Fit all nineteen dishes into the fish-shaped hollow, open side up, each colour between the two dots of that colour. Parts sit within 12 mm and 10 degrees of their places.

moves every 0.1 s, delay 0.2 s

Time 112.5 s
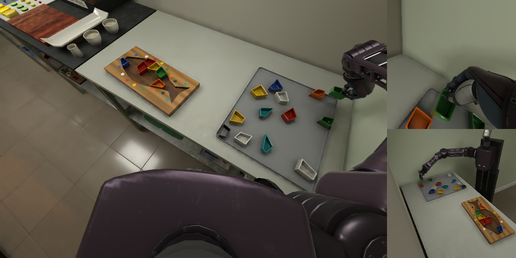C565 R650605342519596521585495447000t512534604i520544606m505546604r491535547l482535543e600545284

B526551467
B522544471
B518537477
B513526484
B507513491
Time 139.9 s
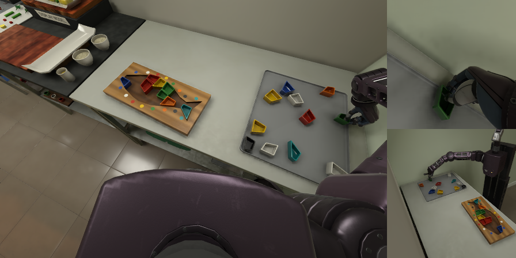C565 R658620319504600497584495446001t512532605i521546606m506545606r492534556l482533550e603550279

R499490499t502514494i498495497m499494496r500500497l500500498
R499481499t502516493i498494497m499493496
R498476499t502515494l501500498
R498477500i499493497m499492496r500500498l501500498
R499482499r500500498
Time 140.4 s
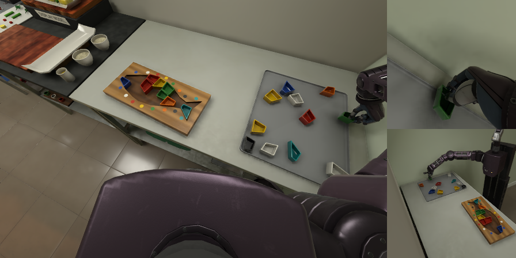C565 R658613319504600497584495446000t513534604i519546605m505545605r492533553l482533548e604546277

R499489499r500500498l500500498
hold
Rr500500498l500500498
hold
Rt501514495r500501498l500501498
R497497504500499500500
R495493511500496500500
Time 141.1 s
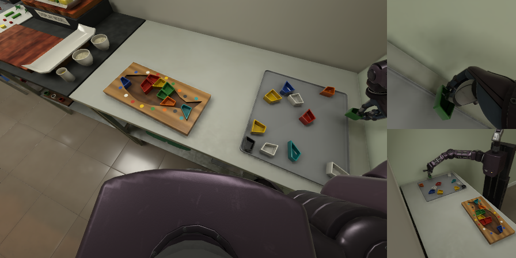C565 R658609319504600497584495446000t512534604i520545605m505545605r492533550l482533545e605544275

R490491520500491500500
R485491530500487499500t501515494r500501499l500501499
R481492539500484499500e487494520
R476494546500481500500
R472495549500480500500
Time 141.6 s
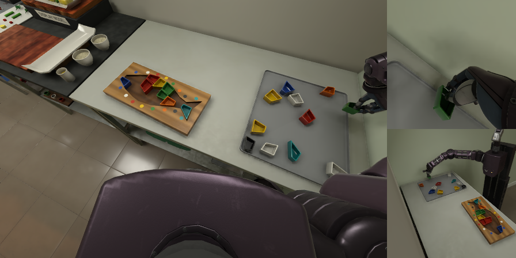C565 R654606329505600498591495458000t512534604i520545605m505545605r492535548l482535543e602542281

R469497549501480499500r499501499
R467498548501479499500
R466499546501479500500
R464499544501479500500
R462499543500480500500
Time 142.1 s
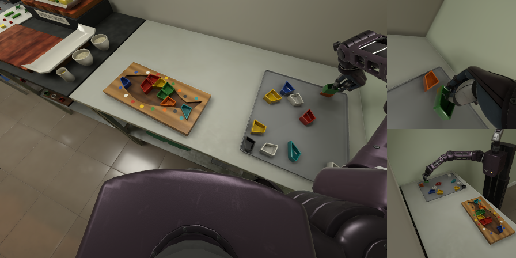C565 R640604353506600500600494492000t512534604i520545605m505545605r491536547l482535543e593543293

R460499541500480499500
R458499539501480499500
R456499537501479500500
R454499535501479500500
R452499533501479500500
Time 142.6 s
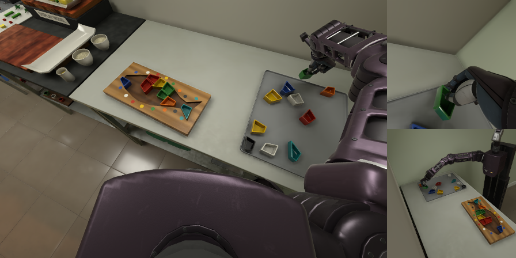C565 R620605375506600502596493528000t512534604i520545605m505545605r491536547l482535543e583545302

R451499530501479500500
R450499527501480500500
R449499525501480500500
R447499523501480500500
R446499520500479500500
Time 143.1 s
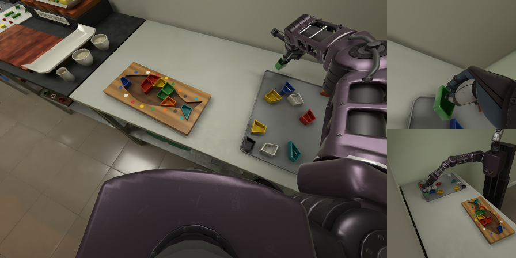C565 R596605391505600505580493560000t512534604i520545605m505545605r491536547l482535543e574547308

R444499517500479500500e483497508
R443499514501479500500
R442498510501479500500
R442499507501479500500
R443499504501480500500
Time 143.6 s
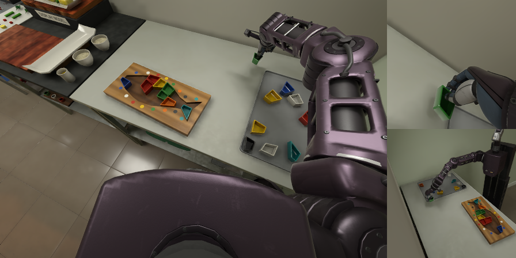C565 R569605401503600507553492585000t512534604i520545605m505545605r491536547l482535543e565547312

R443499501500480500500
R441499498500479501500
R442499495500479501500
R442499491501479501500
R442499488501480500500
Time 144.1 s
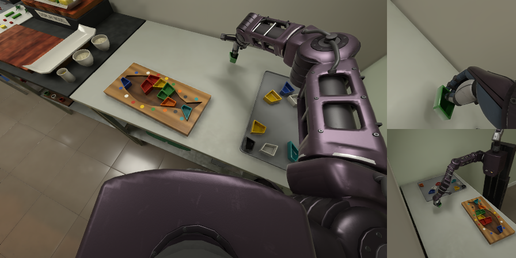C565 R540605402500600508519492598000t512534604i520545605m505545605r491536547l482535543e560548314

R443499485501480500500
R444500482500479500500
R446500479500479501500
R447499476500479501500
R449499474500480501500
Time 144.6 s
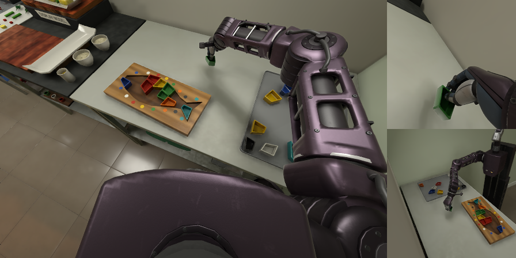C565 R511605395497600508483491598000t512534604i520545605m505545605r491536547l482535543e555548316

R449499471500480500500
R450499469500480500500
R452499466500479500500
R454500464500479501500
R456500461500479501500
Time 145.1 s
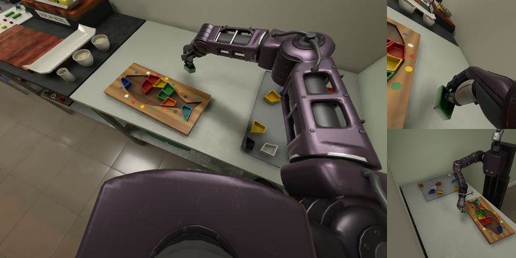C565 R485605381494600507450491586000t512534604i520545605m505545605r491536547l482535543e550549317

R458500460500480501500
R459500458500479500500
R462502457500480500500
R466503458500481501500
R472504463500484501500
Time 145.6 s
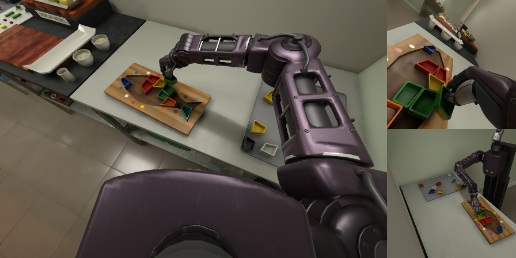C565 R464605362491600505422490562000t512534604i520545605m505545605r491536547l482535543e545550318

R477505468499486500500
R484506475499489500500
R489506483500492500500
R494505490500495500500
R497503495
